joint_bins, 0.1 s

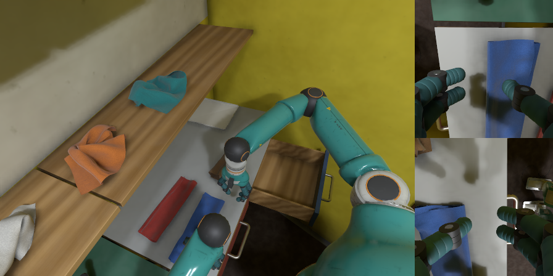R joints 106 75 -75 121 -84 84 65, 442 -195 900, 3 0 -100, -100 -8 -3, 26, tips 0 -22 145, 12 22 146, -12 21 147. L joints 93 38 -53 119 -110 111 95, 436 35 897, 24 1 -97, 97 5 24, 39, tips 0 29 145, 12 -28 147, -12 -28 146. Torso joints 404. Base. Camera 239 226 1659, 40 -58 -71, -86 -50 -7

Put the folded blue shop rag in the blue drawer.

128 117 126 122 124 127 132 49 128 127 128 128 128 128 128 129 128 131 128 122 117 133 120 124 63 128 126 128 128 130 128 128 129 128 129 128 128 128
